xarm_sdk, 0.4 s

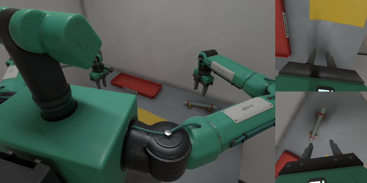R 641 -366 1041, 0 1 -100, -82 -57 0, 60. L 563 207 1029, 0 0 -100, -95 33 0, 34. Base. Camera -153 -263 1627, 75 25 -62, 29 -96 -4
right.set_servo_cartesian([641.0, -365.9, 1041.0, -179.8, 0.5, -55.4])
right.set_gripper_position(460)
left.set_servo_cartesian([562.7, 206.9, 1029.0, 179.9, 0.1, -109.0])
left.set_gripper_position(264)
base.move(0.0, 0.0, 0.0)

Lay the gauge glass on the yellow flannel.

right.set_servo_cartesian([657.4, -374.7, 1015.6, -179.9, 0.2, -68.9])
left.set_servo_cartesian([548.1, 223.3, 996.9, 180.3, 0.1, -91.5])
